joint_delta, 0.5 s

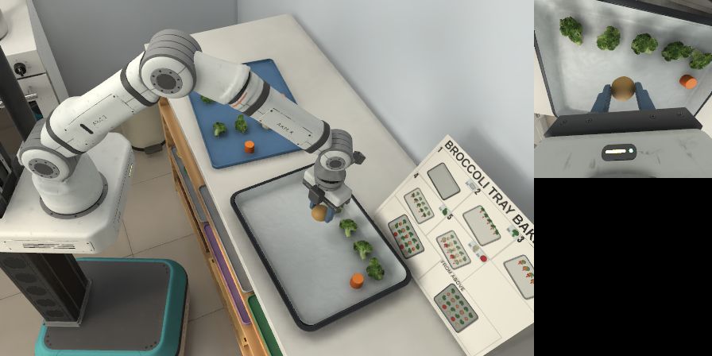R joints 5 43 82 0 54 -46, 682 -51 99, 0 1 -100, 66 -75 -1, 42. Torso joints 534. Base. Camera 514 -705 1030, 3 63 -78, 100 0 4

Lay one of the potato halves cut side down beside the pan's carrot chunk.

R561600338498559439496 B500500500
